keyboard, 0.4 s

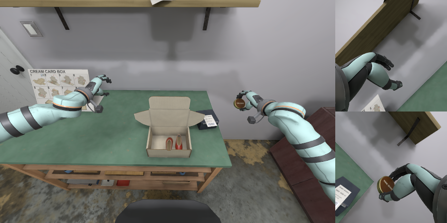R 345 387 435, -5 85 53, -9 -53 84, 44, tips 13 9 105, 18 66 106, 4 65 106. L -281 334 483, 14 70 70, -14 71 -69, 44, tips 12 -11 104, 18 -67 105, 4 -67 105. Base. Head 1 44. Camera 1487, 0 72 70, 100 0 0

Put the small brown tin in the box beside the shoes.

R> a77 f26 s50 k5 q2 l1 x15
